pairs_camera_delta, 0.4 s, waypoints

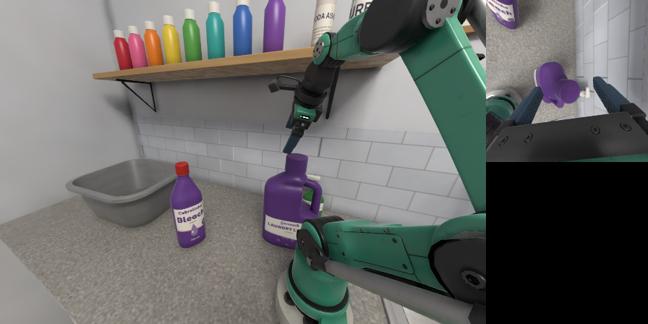R 111 -63 387, -11 57 81, 23 -78 58, 76. Camera 427, 0 -94 -35

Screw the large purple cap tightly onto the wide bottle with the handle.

done
